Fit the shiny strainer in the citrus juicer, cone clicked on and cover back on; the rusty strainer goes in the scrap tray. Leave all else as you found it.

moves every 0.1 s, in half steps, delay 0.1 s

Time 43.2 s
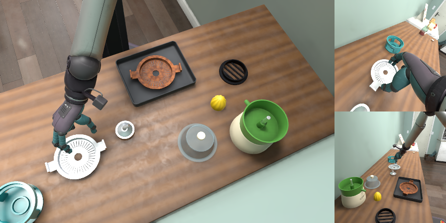C568 R440687302517595475424497435072t515503624i524590626m506590626r490540566l479539560e482572386

R469578464
R487558487
R497536497
hold
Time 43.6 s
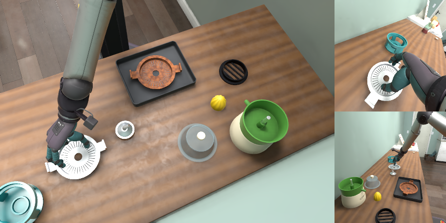C568 R435698295517595474423497436072t515504624i524590626m506590626r490540566l479539560e476583377

hold
hold
hold
hold
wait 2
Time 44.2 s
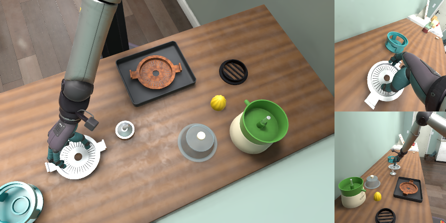C568 R435700295517595474423496436072t515504624i524590626m506590626r490540566l479539560e477585376

hold
hold
R499498504
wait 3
R500522502
R500544502e513542487
R500558502e516554483
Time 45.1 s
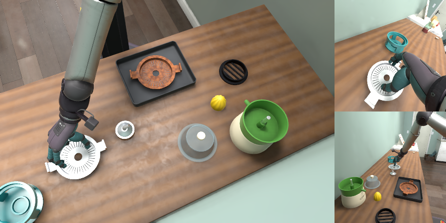C568 R435700295517595474423496436072t515504624i524590626m506590626r490540566l479539560e477585376

R500554502t500494500i500505500m500506500e514552485
R499538504t500484499i500516499m500517500e508536490
Re505522495
Rm500509499
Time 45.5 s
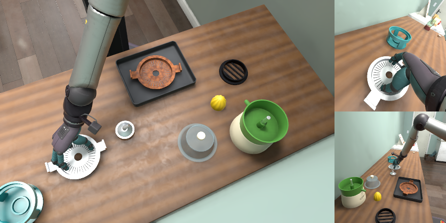C568 R435708295517595474423497436086t515497624i524598626m506597626r490540566l479539560e479592373

Rt500490498i500506498m500507499
Rt500488497i500506498m500507499
Rt500486496i500507498m499508499
Rt499485495i500508497m499509498
Rt499483494i500509497m499510498
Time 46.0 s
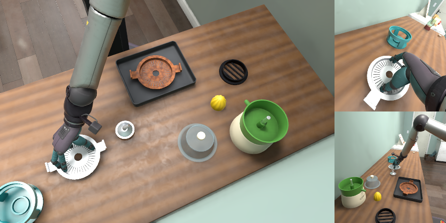C568 R435709295517595474423496436090t516497625i524601626m507601626r490540566l479539560e479593373

Rt499481493i500510496m499511498
Rt500480493i501511496m499512498
Rt501479493i501511496m499513498
Rt499480493i501512496m499514498
